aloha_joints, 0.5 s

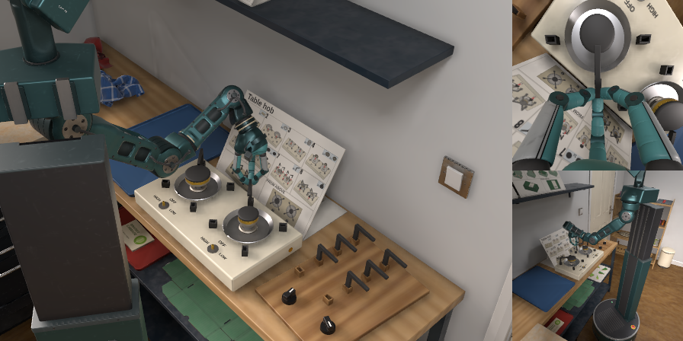R joints 54 39 72 -48 -104 -119, 284 -445 165, -19 4 -98, 69 72 -10, 3, tips 0 -11 151, 9 5 151, -7 4 152. Torso joints 793. Base. Camera -1112 -224 1343, 77 -13 -63, -17 -99 0
[0.939, 0.684, 1.249, -0.842, -1.814, -2.070, 0.02, 0.000, -0.011, 0.151, 0.009, 0.005, 0.151, -0.007, 0.004, 0.152, 0.793, 0.000, 0.000, 0.000]

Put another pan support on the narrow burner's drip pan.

[0.963, 0.637, 1.323, -0.786, -1.791, -2.051, 0.00, 0.002, 0.005, 0.142, -0.008, -0.014, 0.136, 0.002, -0.002, 0.147, 0.793, 0.000, 0.000, 0.000]
